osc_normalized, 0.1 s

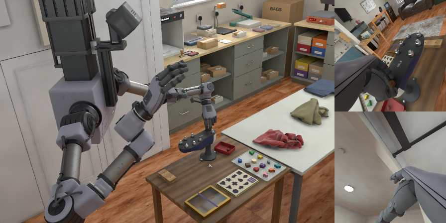R 429 -272 830, 91 39 9, 0 -23 97, 96, tips 15 -12 123, 26 105 124, 5 106 125, -16 106 122, -40 102 103. L 488 537 190, 1 0 -100, -25 97 0, 24, tips 15 -27 124, 22 -66 125, 5 -66 125, -11 -40 66, -27 -38 59. Base. Camera 514 -1243 1232, -13 88 -46, 99 11 -7

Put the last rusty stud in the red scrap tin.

[0.000, 0.000, 0.000, 0.000, 0.000, 0.000, -1.00, 0.000, 0.000, 0.000, 0.000, 0.000, 0.000, 0.000, 0.000, 0.000, 0.000, 0.000, 0.000, 0.000, 0.000, 0.000, 0.000, 0.000, 0.000, 0.001, -0.004, 0.000, 0.50, 0.000, 0.000, 0.000, 0.000, 0.000, 0.000, 0.000, 0.000, 0.000, 0.000, 0.000, 0.000, 0.000, 0.000, 0.000, 0.000, 0.000, 0.000]
